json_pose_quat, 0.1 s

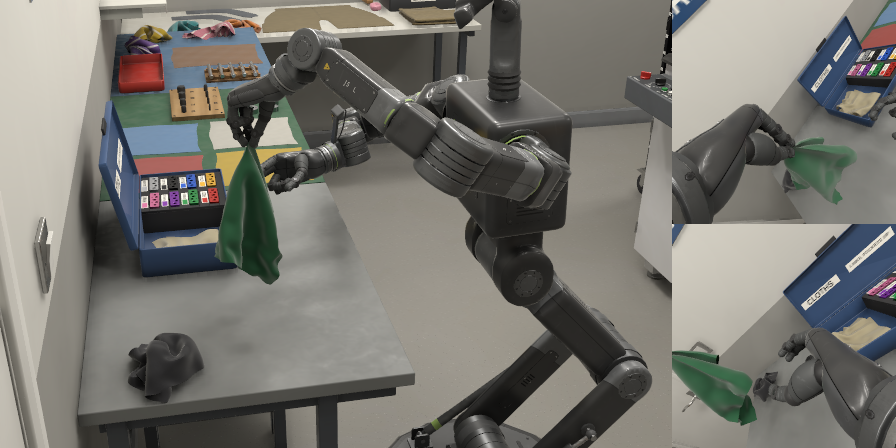R 470 -55 1079, 49 85 -18, 86 -50 0, 47, tips 15 16 125, 24 78 125, 6 78 126, -10 40 66, -22 39 60. L 535 114 1246, 14 -9 -99, -85 49 -17, 0, tips 15 -37 126, 24 -49 125, 8 -52 127, -10 -43 56, -22 -42 51. Base. Camera 679 1623 1808, -18 -88 -44, -98 20 -1
{"right": {"position": [0.470, -0.055, 1.079], "rotation": [0.320, -0.666, -0.382, -0.555], "gripper": 0.047, "thumb": [0.015, 0.016, 0.125], "index": [0.024, 0.078, 0.125], "middle": [0.006, 0.078, 0.126], "ring": [-0.010, 0.040, 0.066], "little": [-0.022, 0.039, 0.060]}, "left": {"position": [0.535, 0.114, 1.246], "rotation": [0.040, -0.498, 0.863, -0.076], "gripper": 0.000, "thumb": [0.015, -0.037, 0.126], "index": [0.024, -0.049, 0.125], "middle": [0.008, -0.052, 0.127], "ring": [-0.010, -0.043, 0.056], "little": [-0.022, -0.042, 0.051]}, "base": [0.000, 0.000, 0.000]}

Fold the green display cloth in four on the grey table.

{"right": {"rotation": [0.321, -0.664, -0.381, -0.557], "little": [-0.021, 0.040, 0.059]}, "left": {"position": [0.536, 0.115, 1.248], "rotation": [0.042, -0.498, 0.863, -0.076], "thumb": [0.018, -0.069, 0.114], "index": [0.020, -0.037, 0.120], "middle": [0.005, -0.038, 0.119], "little": [-0.021, -0.042, 0.051]}}
